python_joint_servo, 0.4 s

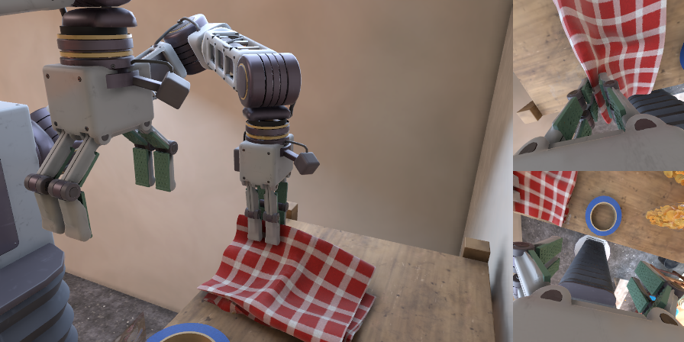R joints 125 21 -90 97 -56 98 -102, 431 27 202, 0 0 -100, 0 -100 0, 112. L joints -35 126 47 113 118 -84 47, 497 266 77, 1 0 -100, 2 -100 0, 14. Torso joints 489. Camera 727 -254 388, -40 84 -35, 90 43 0
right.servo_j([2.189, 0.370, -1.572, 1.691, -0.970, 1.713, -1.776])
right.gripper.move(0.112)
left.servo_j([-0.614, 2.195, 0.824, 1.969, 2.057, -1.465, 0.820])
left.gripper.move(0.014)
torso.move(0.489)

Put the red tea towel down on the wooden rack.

right.servo_j([2.188, 0.370, -1.573, 1.688, -0.971, 1.713, -1.778])
left.servo_j([-0.629, 2.329, 0.915, 1.705, 2.160, -1.598, 0.714])
left.gripper.move(0.007)
